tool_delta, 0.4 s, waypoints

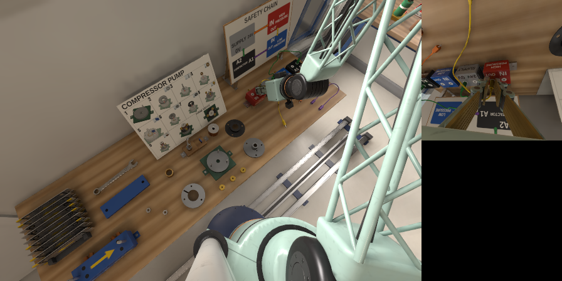R 250 758 608, -20 79 58, -95 0 -32, 18. Base. Camera 840, 0 92 40, 100 0 0

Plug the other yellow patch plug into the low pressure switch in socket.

R500501493500500500505 B500500500
